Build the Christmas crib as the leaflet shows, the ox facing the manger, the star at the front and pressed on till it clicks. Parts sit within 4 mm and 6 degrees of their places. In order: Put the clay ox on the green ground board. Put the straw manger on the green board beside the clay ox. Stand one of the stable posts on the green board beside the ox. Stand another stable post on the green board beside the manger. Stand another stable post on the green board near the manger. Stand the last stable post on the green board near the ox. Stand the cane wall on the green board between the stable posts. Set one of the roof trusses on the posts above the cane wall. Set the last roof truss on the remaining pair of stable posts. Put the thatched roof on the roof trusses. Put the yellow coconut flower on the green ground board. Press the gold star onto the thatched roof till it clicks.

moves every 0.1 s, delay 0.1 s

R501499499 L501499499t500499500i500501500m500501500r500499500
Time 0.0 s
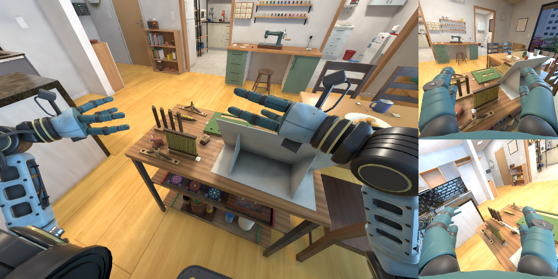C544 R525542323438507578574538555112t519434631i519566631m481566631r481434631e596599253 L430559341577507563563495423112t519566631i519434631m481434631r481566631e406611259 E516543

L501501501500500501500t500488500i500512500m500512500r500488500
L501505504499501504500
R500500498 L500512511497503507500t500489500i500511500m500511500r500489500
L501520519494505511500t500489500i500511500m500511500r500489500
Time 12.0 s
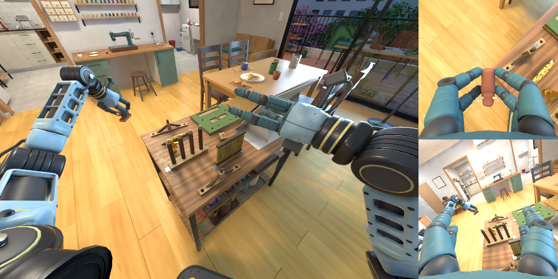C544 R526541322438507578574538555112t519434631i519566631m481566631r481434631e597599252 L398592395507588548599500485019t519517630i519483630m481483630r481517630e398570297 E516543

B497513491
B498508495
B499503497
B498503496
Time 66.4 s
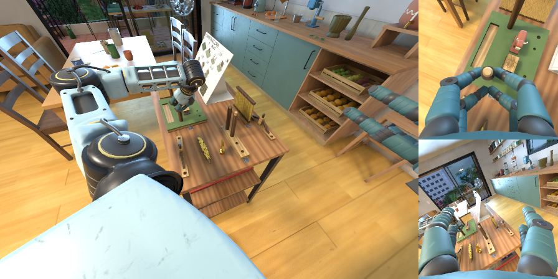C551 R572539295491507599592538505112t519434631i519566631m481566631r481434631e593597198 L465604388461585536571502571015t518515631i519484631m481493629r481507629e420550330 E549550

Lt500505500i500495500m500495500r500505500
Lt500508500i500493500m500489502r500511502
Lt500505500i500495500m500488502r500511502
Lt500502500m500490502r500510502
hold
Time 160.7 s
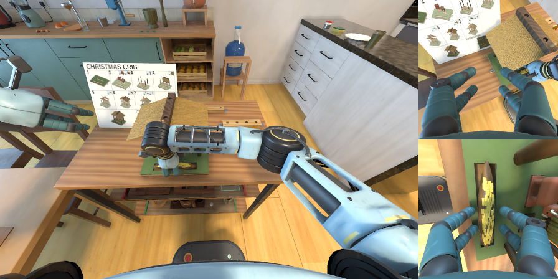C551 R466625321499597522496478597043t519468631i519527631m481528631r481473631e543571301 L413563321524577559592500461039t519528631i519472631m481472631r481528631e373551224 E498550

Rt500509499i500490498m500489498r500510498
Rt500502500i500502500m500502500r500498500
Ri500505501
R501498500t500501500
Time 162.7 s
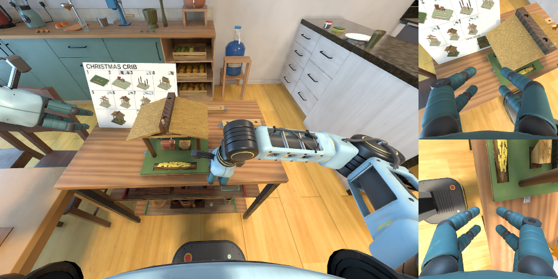C551 R509610309478596519511484598027t519478631i519521631m481522631r481478631e599572290 L413563321525577559592500461039t519528631i519472631m481472631r481528631e372551224 E498550

R546495547498504509500
R544494550498504509500
R543494552498505509500
R542494552498505509500e513492487
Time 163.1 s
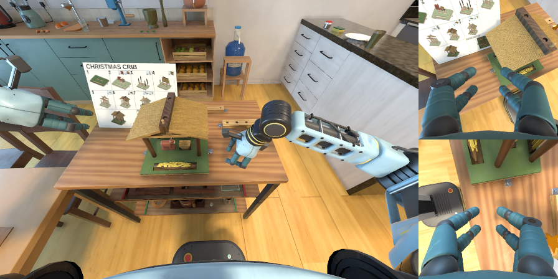C551 R523608323469594517517488598027t519478631i519522631m481522631r481478631e608570281 L413563321525577559592500461039t519528631i519472631m481472631r481528631e372551224 E498550

R541494553499505509500e508494492
R541494552499505509500e503495498
R541494552499504509500
R540495551499504509500
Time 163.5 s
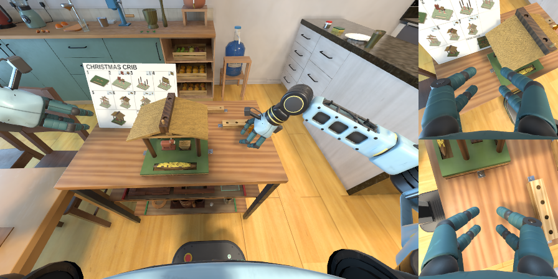C551 R538607342460590516523493597028t519478631i519522631m481522631r481478631e612568278 L413563321524577559592500461039t519528631i519472631m481472631r481528631e372551224 E498550

R538496549499504509500
R534499543499504508500
R526502533499503506500
R517505522500503503500
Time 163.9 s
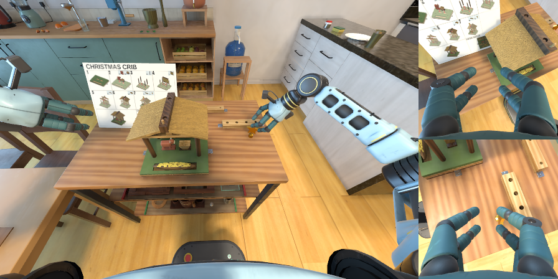C551 R552605362449585516529499596028t519478631i519522631m481522631r481478631e607568283 L413563321524577559592500462039t519528631i519472631m481472631r481528631e372551224 E498550

R509506511
R503505504501501500500
hold
hold
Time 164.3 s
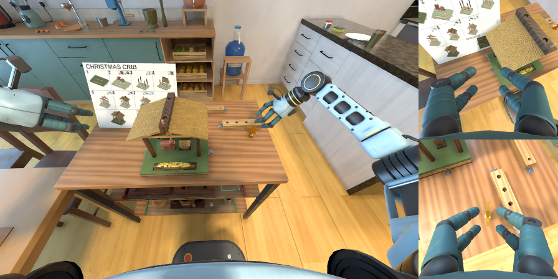C551 R556607366448584517530500595028t519478631i519522631m481522631r481478631e606569284 L413563321524577559592500461039t519528631i519472631m481472631r481528631e372551224 E498550

R500500499
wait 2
R500503499
R500508498
R500515498500499500500
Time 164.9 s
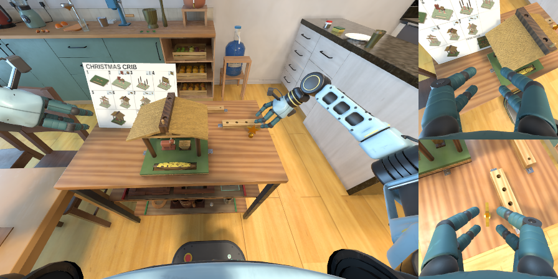C551 R556607366448584517530500595028t519478631i519522631m481522631r481478631e606569284 L413563321524577559592500461039t519528631i519472631m481472631r481528631e372551224 E498550

R500521498
R500526498499499500500
R500528498
R500526499500499500500
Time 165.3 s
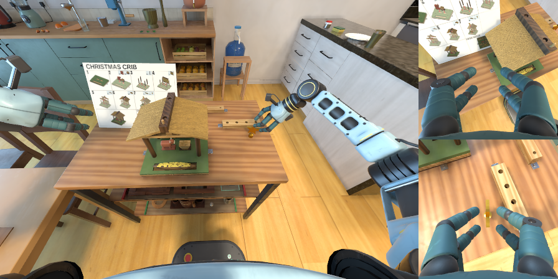C551 R556614366448584516529500596028t519478631i519522631m481522631r481478631e605571283 L413563321524577559592500461039t519528631i519472631m481472631r481528631e372551224 E498550

R500523499t500505500i500496500m500495500r500505500
R501516499
R501510499m500495500
R500505499t500505500i500496500m500495500r500505500
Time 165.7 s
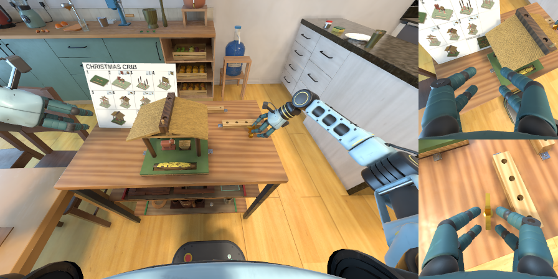C551 R556623366448584515529500596022t519481631i519519631m481519631r481481631e604575283 L413563321524577559592500461039t519528631i519472631m481472631r481528631e372551224 E498550

Rt500505500i500496500m500495500r500504500
R500500499i500496500m500495500r500504500
Rt500505500i500496500m500495500r500505500
Rt500505500i500496500m500495500
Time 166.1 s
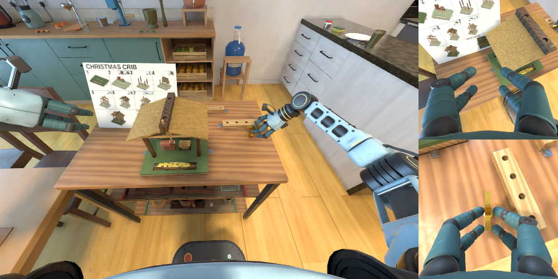C551 R555624366448584515529500596012t519487631i519515631m481514631r481486631e604575283 L413563321524577559592500461039t519528631i519472631m481472631r481528631e372551224 E498550

Rt500505500i500496500m500495500r500504500
Rt500505500i500496500m500495500r500505500
Rt500499500i500501500m500495500
Rt500499500m500496500r500505500
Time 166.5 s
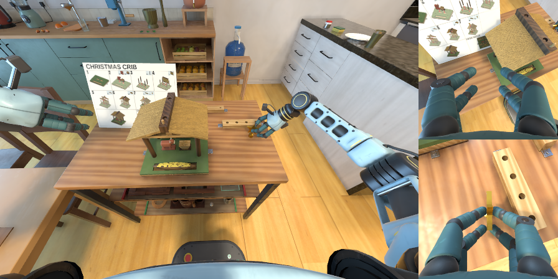C551 R556624366448584515529500596005t519491631i519513631m481508631r481490631e604575283 L413563321524577559592500461039t519528631i519472631m481472631r481528631e372551224 E498550

Rt500502499i500498499m500499499r500501499
Rt500509497i500489496m500491495r500509496
Rt500514494i500481492m500483490r500516491
Rt500516492i500476488m500479487r500521488
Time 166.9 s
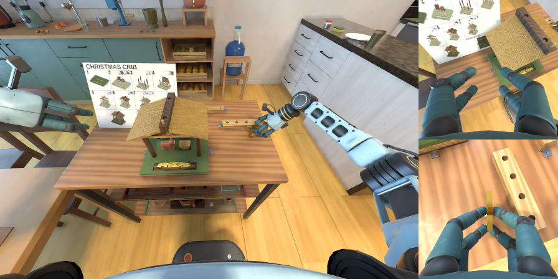C551 R556624366448584515529500596005t519492631i519513631m481506631r481493631e604575283 L413563321524577559592500461039t519528631i519472631m481472631r481528631e372551224 E498550

R500498499m500480488 L501499499t500494500i500506500m500505500r500495500
R500496499t500514493 L505500503500502500500t500488500i500512500m500512500r500488500
R499491498r500519489 L512500509500504501500t500488500i500512500
R496481497 L522500518499508501500t500488500i500512500m500512500r500488500
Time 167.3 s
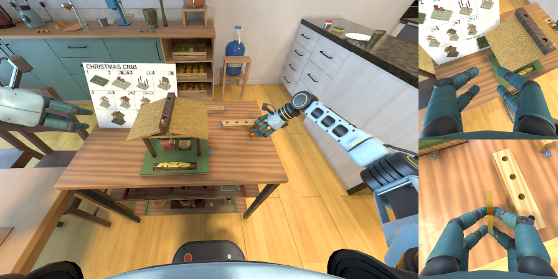C551 R555624366448584515529500596002t519493631i519512631m481504630r481494630e604575283 L414563322525577559592500460025t519520631i519479631m481479631r481521631e372551224 E498550

R492471496500499500500e503488502 L531500527499512501500t500495500i500505500m500505500r500495500
R486460493500497500500 L539500534498515501500t500496500i500505500m500505500r500496500
R481451491500496500500 L543501538498517502500t500498499i500503499m500502499r500498499
R477445488500495500500 L546501539498518502500t500494498i500509497m500509497r500491497
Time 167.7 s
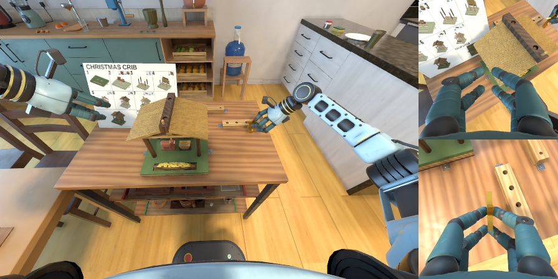C551 R552613364448584515527500596002t519493631i519512631m481504630r481494630e605572283 L425564332532579552585500447009t519512631i519487631m481487631r481514631e372549238 E498550

R475443488500495500500 L547501540499518502500t500498499i500503499m500503499r500497499
R474443487500495500500 L547501540499518502500t500495498i500508497m500507497r500493497
R474442487501495500500 L548501540499517502500t500502501i500497501m500497501r500504501
R474442487501495500500 L548501540499517502500i500497502m500497502r500502502e535494556
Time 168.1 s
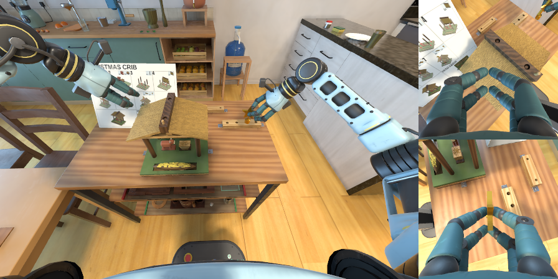C551 R542590360447584512521499598002t519493631i519512631m481504630r481494630e604565287 L444564348541582540569501428000t519508630i519493629m481492629r481508629e381548267 E498550

R474443487500495500500 L547501540499517502500
R473445487500496501500e485477516 L545502539499517502500
R470448486500496501500e484476515 L541504536499516501500
R464456483500495500500e481480515 L533508528500513501500
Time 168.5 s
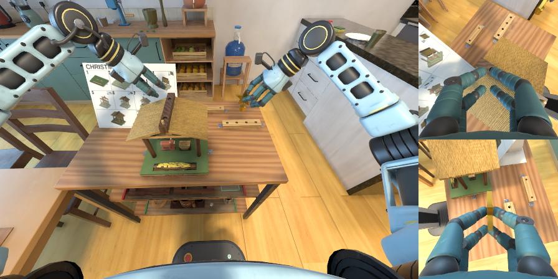C551 R533573356447584510516498599002t519493631i519512631m481504630r481494630e601559290 L458565360546583530554500416005t519510631i519489631m481489631r481511631e392546281 E498550

R458464480500495500500 L524511519500509501500
R450474477501495500500 L512513510
R446480476501495501500 L505512504
R443484474501495500500 L500509500
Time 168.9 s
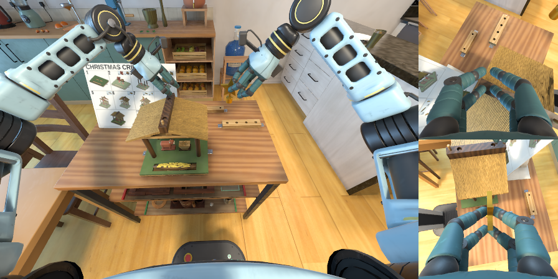C551 R518561349447584507510498599002t519493631i519512631m481504630r481494630e593553295 L466569367548584524545500411005t519510631i519489631m481488631r481511631e403546290 E498550

R443486474500496500500 L500505499
R443489474500496500500
R443492475500496501500e466491512
R442497475501495501500e466492510 Lm500501500
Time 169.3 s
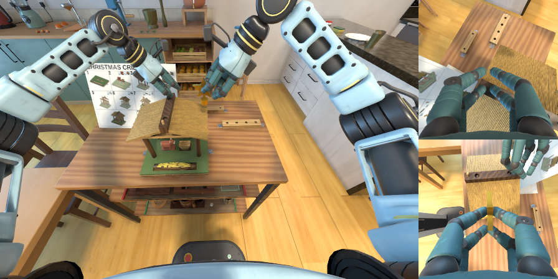C551 R498556340447585505505497600002t519493631i519512631m481504630r481494630e583550301 L466571368548584525545500411005t519510631i519489631m481488631r481511631e403547290 E498550

R443501475501495501500e464493509
R447504476501495501500e466496507 L500503499
R453507479 Lr500501500
R464509484500497501500
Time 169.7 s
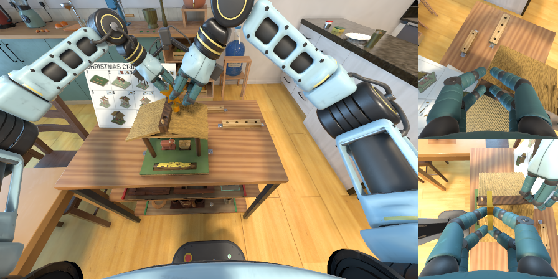C551 R476557331446584502499496600002t519493631i519512631m481504630r481494630e568546305 L466570368548584525545500411005t519510631i519489631m481488631r481511631e403546290 E498550

R476510489
R488508494 Lm500501500
R496506497 Lr500500501
hold
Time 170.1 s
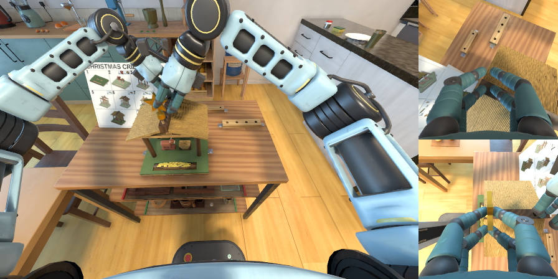C551 R469560328446584501497497600002t519493631i519512631m481504630r481494630e564547305 L466570368548584525545500411005t519510631i519489631m481489631r481511631e403546290 E498550

L500503499
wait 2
R501501500
R501503500
R501505501
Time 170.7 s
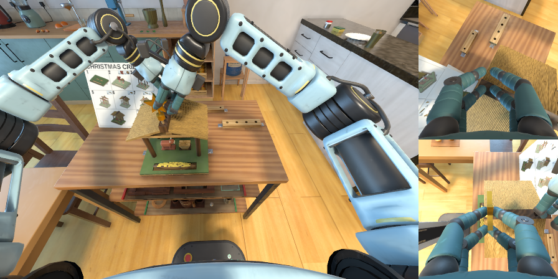C551 R469560328446584501497497600002t519493631i519512631m481504630r481494630e564548305 L466570368548584525545500411005t519510631i519489631m481489631r481511631e403546290 E498550

R500506500
R500507500
R500507499
R501506499
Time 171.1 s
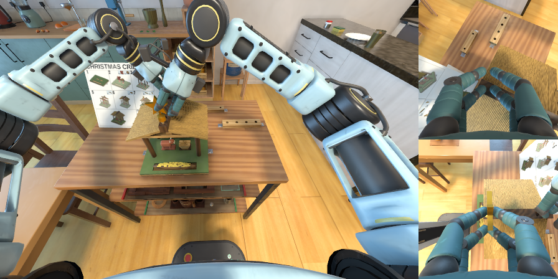C551 R469562329446584501497497600002t519493631i519512631m481504630r481494630e564549305 L466570368548584525545500411005t519510631i519489631m481489631r481511631e403546290 E498550

R501506499 Lr500501501
R500506499
R500506500
R500505500
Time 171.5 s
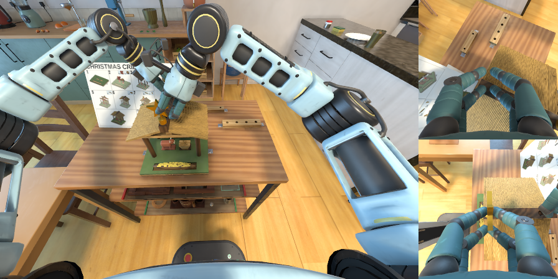C551 R469565328446584501497497600002t519493631i519512631m481504630r481494630e565550305 L466570368548584525545500411005t518510631i519489631m481489631r481511631e403546290 E498550

hold
R500500500 L500500500m500502501
L500500500
R500500500
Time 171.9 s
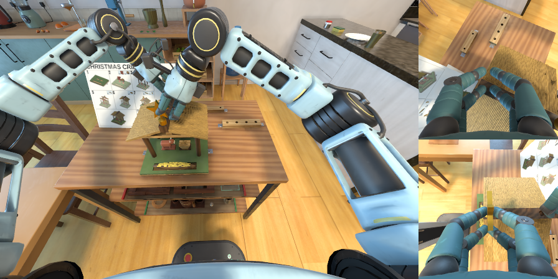C551 R469565329445584501497496600002t519493630i519512631m481504630r481494630e565551306 L466570368548584525545500411005t519510631i519489631m481489631r481511631e403546291 E498550

R501500499 Lm500501500
hold
Lm500500499
Rt500515493i500473485m500478487r500522487 Lm500499499
R500502499t500522487i500464475m500468476r500532477
R500503499t500523486i500462473m500467474r500533475 Lr500500499
R500505499t500524485m500467474r500533474 Lm500499500
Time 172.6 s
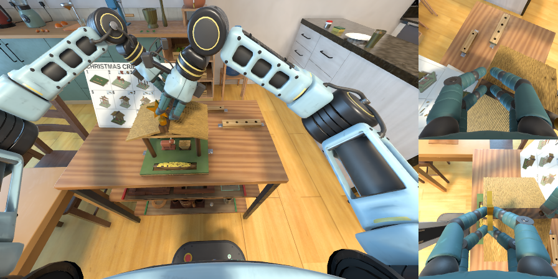C551 R469565328445584501497497600001t519494630i519511631m481504630r481494630e565551305 L466570368548584525545500411005t519510631i519489631m481490631r481511632e403546290 E498550

R500506499
hold
hold
hold
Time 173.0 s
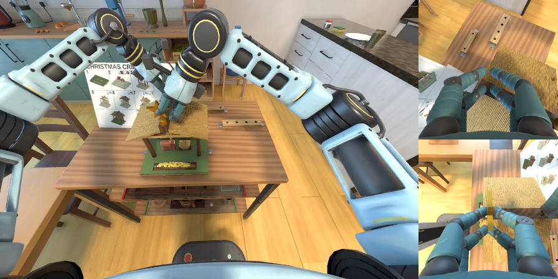C551 R469566328445583502497496600001t519494630i519511631m481504630r481495630e565551305 L466570368548584525545500411005t519510631i519489631m481489631r481511631e403546291 E498550

R501503500
R501501500500501499500
R501500500
R500498499 Lm500499501
R501497499
R501496499 Lr500500501
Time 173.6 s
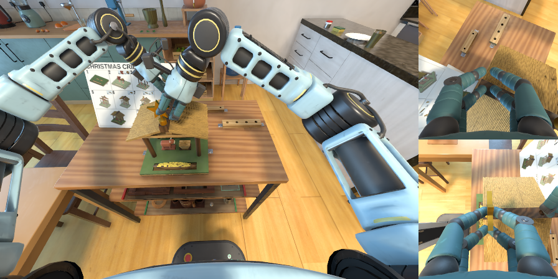C551 R469565328445584502498496600001t519494630i519511631m481504630r481495630e565551305 L466570368548584525545500411005t519510631i519489631m481489631r481511631e403546290 E498550

R501496499
hold
Lm500499500
hold
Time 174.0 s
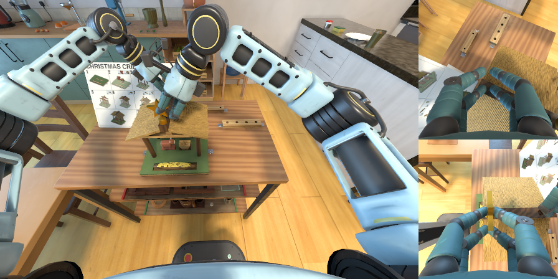C551 R469565328446584502498497600001t519494630i519511631m481504630r481495630e565550305 L466570367548584525545500411005t519510631i519489631m481489632r481511631e403546290 E498550

hold
R501500498
R501501498
R501502498 Lm500501500
R501502499t500518491i500470481m500473482r500526483 Lr500500499
Rt500506497i500489495m500490495r500510495
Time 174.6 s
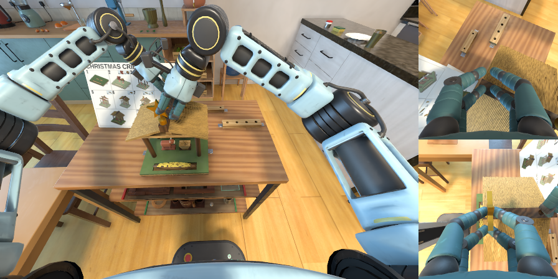C551 R469565328446584502498496600001t519494630i519511631m481504630r481495630e565551305 L466570367548584525545500411005t519510631i519489631m481488631r481511631e403546290 E498550

Rt500499500i500501500m500501500r500499500
R501500499t500497500i500503500m500503500r500497500
Rt500496500i500505500m500505500r500495500
Rt500489500i500511500m500512500r500490500 Lr500500501
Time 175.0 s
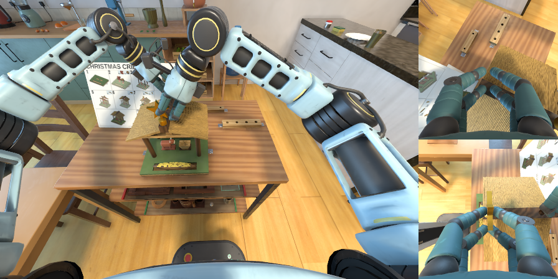C551 R469565328446584502498496600007t519491631i519514631m481507630r481492630e565551305 L466570368548584525545500411005t519510631i519489631m481489631r481511630e403546290 E498550

Rt500489500i500509500m500511501r500490501
Rt500492500i500503500m500509501
Rt500498500 Lm500499500
Rm500503500r500498500
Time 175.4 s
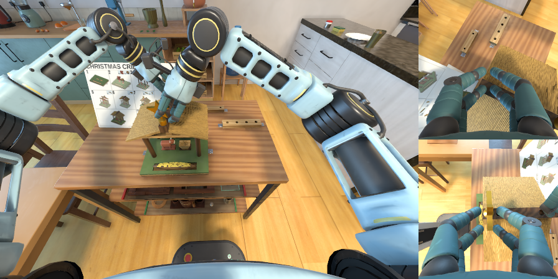C551 R469566328446584502498496600025t519480631i519521631m481517631r481482631e565551305 L466570368548584525545500411005t519510631i519489631m481489631r481511631e403546290 E498550

L501499499
Rr500499500 L501496499
L501491499
L501488498
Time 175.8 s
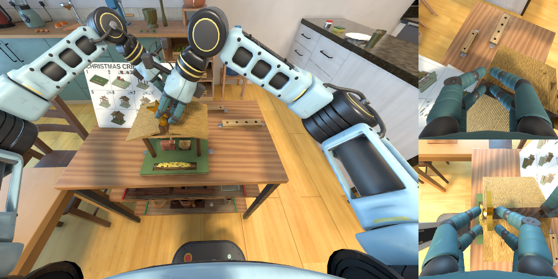C551 R469566328446584502498496600023t519481631i519520631m481519631r481481631e565551305 L466569368548584525545500411005t519510631i519489631m481489631r481511631e404546290 E498550

L501487498
L501491498
L501495499
hold
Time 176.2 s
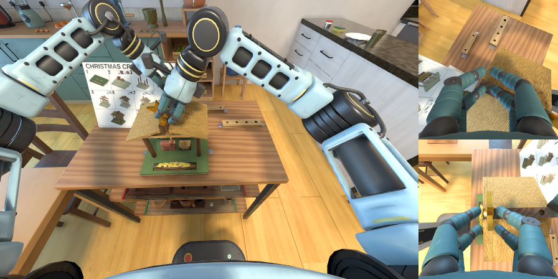C551 R469565328446584502498496600023t519481631i519520631m481520631r481481631e565551305 L466566367548584525545500411005t519510631i519489631m481489631r481511631e404544290 E498550

hold
hold
R502496499 L498496498
R505491498 L494491497
R509484496 L486482494
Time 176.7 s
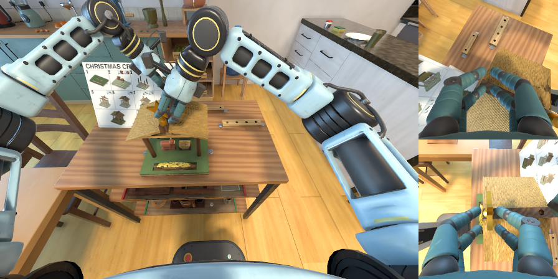C551 R470565328446584502498496600023t519481631i519520631m481520631r481481631e565551305 L466565367548584525545500411005t519510631i519489631m481489631r481511631e404544290 E498550

R515480492 L477475491
R523481484 L469470489
R530485474 L465470488
R537492464 L470475489
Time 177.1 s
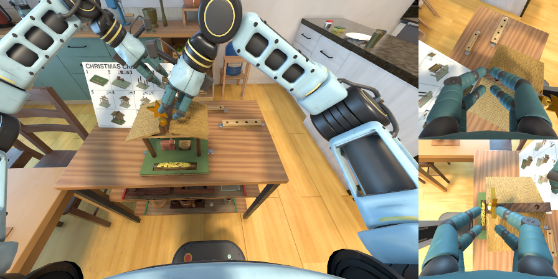C551 R475559325445584502498496600023t519481631i519520631m481520631r481481631e569549304 L457556365549584525545500411005t519510631i519489631m481489631r481511631e401542288 E498550

R542497456 L479482492
R543501454 L489490495
R541502457e539506485
R532503466e532503486
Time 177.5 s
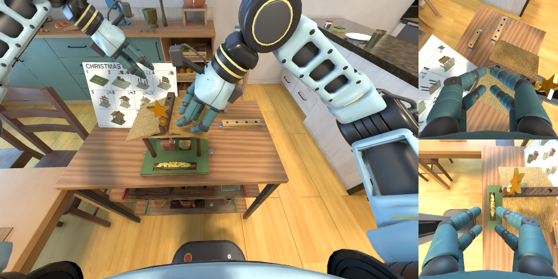C551 R491557309445583503499495600023t519481631i519520631m481520631r481481631e586551300 L449550362549584525545500411005t519510631i519489631m481489631r481511631e398539285 E498550

R522502475
R511501486
R505500493
hold
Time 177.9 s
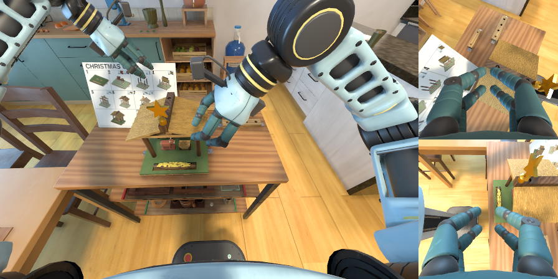C551 R496558303445584503498496600023t519481631i519520631m481520631r481481631e591551297 L449550363548584525545500411005t519510631i519489631m481489631r481511631e398539285 E498550

hold
hold
R500500499
hold
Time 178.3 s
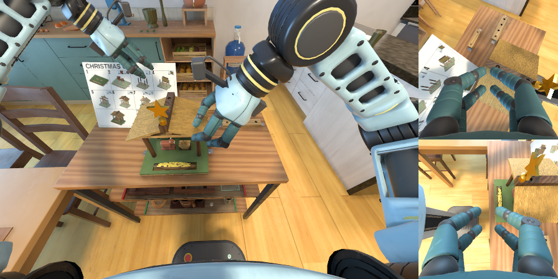C551 R497558303445584502498496600023t519481631i519520631m481520631r481481631e592551297 L449550363548584525545500411005t519510631i519489631m481489631r481511631e398539285 E498550

hold
hold
hold
hold
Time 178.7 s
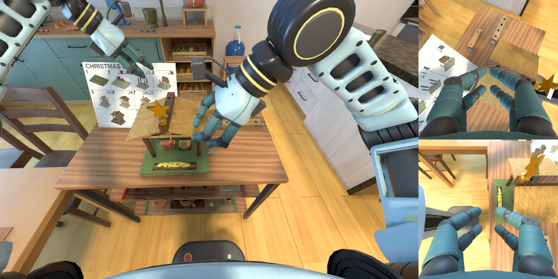C551 R497558303446584502498496600023t519481631i519520631m481520631r481481631e592551297 L449550363548584525545500411005t519510631i519489631m481489631r481511631e398539285 E498550

done
